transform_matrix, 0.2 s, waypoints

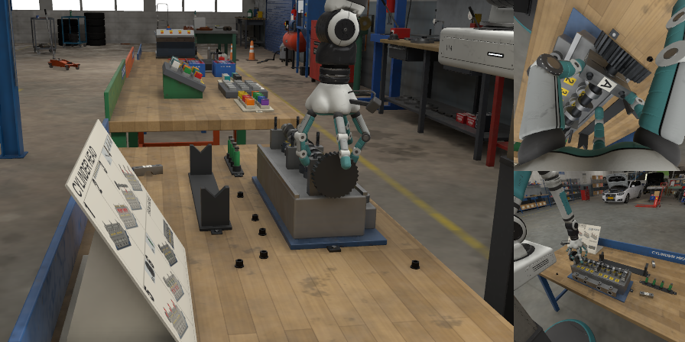R 446 31 174, 3 0 -100, 94 -33 2, 88, tips 0 -47 147, 113 -36 129, 31 42 148, -34 47 147, -112 -36 130. Base. Camera 789 1182 466, -16 -95 -26, -99 17 1
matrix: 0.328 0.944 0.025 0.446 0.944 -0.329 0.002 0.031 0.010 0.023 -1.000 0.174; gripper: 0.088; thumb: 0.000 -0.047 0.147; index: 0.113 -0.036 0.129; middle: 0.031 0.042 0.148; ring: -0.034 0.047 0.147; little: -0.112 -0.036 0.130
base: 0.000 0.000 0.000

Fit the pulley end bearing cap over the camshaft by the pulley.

matrix: 0.328 0.944 0.026 0.446 0.944 -0.329 0.002 0.031 0.011 0.024 -1.000 0.174; gripper: 0.089; thumb: 0.000 -0.048 0.147; little: -0.113 -0.036 0.130
